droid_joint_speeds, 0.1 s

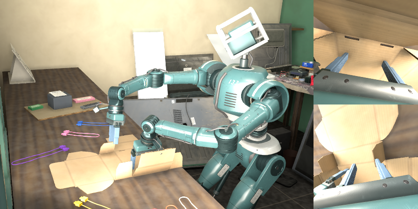R joints 90 13 -93 49 98 -73 35, 636 -69 888, 14 22 -96, 2 -97 -22, 55. L joints 72 22 -77 75 -98 81 -40, 535 59 817, 0 -24 -97, 100 0 0, 100. Torso joints 325. Base. Camera 1026 1260 1516, -39 -87 -31, -92 40 3

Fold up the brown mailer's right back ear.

[-0.16, -0.07, -0.14, -0.09, 0.34, 0.42, -0.13, 0.50, 0.01, 0.01, 0.01, 0.02, 0.01, 0.02, 0.01, 0.10, -0.009, 0.000, 0.000, 0.00]
